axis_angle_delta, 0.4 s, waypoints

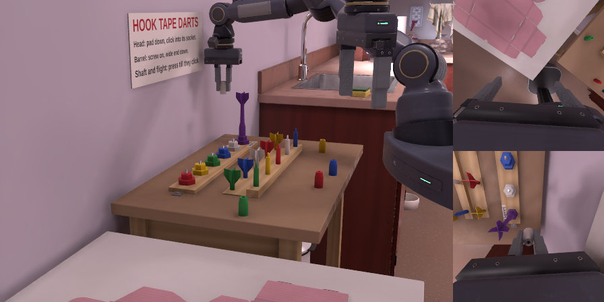R 491 -615 1028, 0 0 -100, 90 -44 0, 21. L 431 269 1139, 0 0 -100, 0 -100 0, 110. Camera 781 1034 1266, -17 -95 -26, -98 18 0

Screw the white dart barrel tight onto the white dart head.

right position: -0.7 7.9 0.4; rotation: 0.00 0.00 1.00 53.8; gripper: 0.0
left position: 0.1 0.1 0.0; rotation: -0.95 -0.29 0.05 0.1
